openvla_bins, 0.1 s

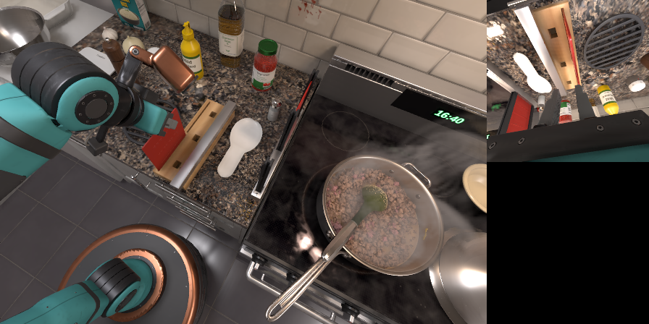R -175 -93 494, 18 -1 98, -89 -43 16, 26. Camera 1512, 5 -43 -90

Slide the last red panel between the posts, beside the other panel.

125 129 127 128 128 128 59
